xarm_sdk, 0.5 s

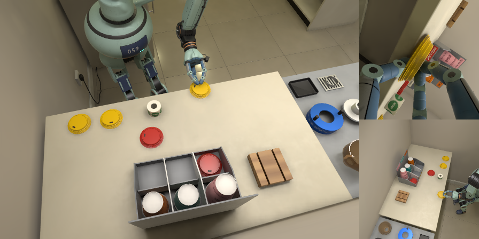R 411 124 26, 87 -35 -34, 32 -13 94, 11, tips 0 -22 148, 7 6 148, -7 6 148. Base. Camera 876 -314 823, -39 28 -88, 58 82 0
arm.set_servo_cartesian([410.6, 124.0, 25.9, 110.1, -0.1, 68.2])
arm.set_gripper_position(65)
arm.move_thumb(0.0, -21.8, 147.6)
arm.move_index(7.2, 5.5, 147.9)
arm.move_middle(-7.3, 5.6, 147.9)
base.move(0.0, 0.0, 0.0)

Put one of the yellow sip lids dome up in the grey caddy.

arm.set_servo_cartesian([433.4, 108.5, 61.6, 112.0, 0.0, 66.8])
arm.set_gripper_position(3)
arm.move_thumb(0.0, -7.7, 141.6)
arm.move_index(-6.1, -3.6, 137.9)
arm.move_middle(6.0, -3.5, 137.8)
base.move(0.3, 0.1, 0.0)
